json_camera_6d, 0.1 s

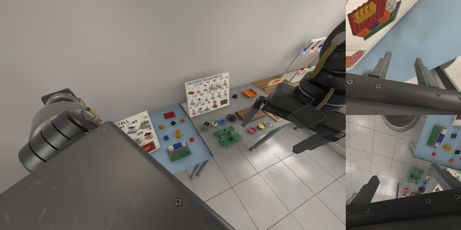R 247 48 293, 0 64 76, -78 -48 40, 110. L -288 345 684, 0 65 76, 91 32 -26, 50. Base. Camera 806, 0 -64 -77
{"right": {"position": [0.247, 0.048, 0.293], "rotation": [-0.624, 0.597, -0.504, -0.782, -0.478, 0.401], "gripper": 0.110}, "left": {"position": [-0.288, 0.345, 0.684], "rotation": [0.414, -0.693, 0.591, 0.910, 0.318, -0.265], "gripper": 0.050}, "base": [0.000, 0.000, 0.000]}

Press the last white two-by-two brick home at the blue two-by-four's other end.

{"right": {"position": [0.248, 0.048, 0.294], "rotation": [-0.624, 0.598, -0.504, -0.782, -0.478, 0.401], "gripper": 0.110}, "left": {"position": [-0.335, 0.367, 0.668], "rotation": [0.283, -0.737, 0.614, 0.959, 0.215, -0.184], "gripper": 0.051}, "base": [0.000, 0.000, 0.000]}
